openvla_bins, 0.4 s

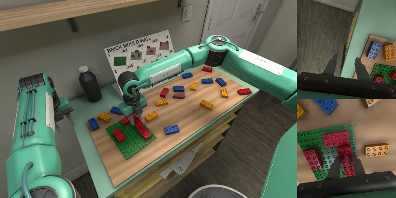R -57 97 681, 7 74 67, 78 -46 43, 30. L -342 110 608, 3 72 70, 79 -45 43, 44. Camera 600, -4 -72 -70

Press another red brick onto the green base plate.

128 131 130 134 124 132 47 128 128 128 128 128 128 103
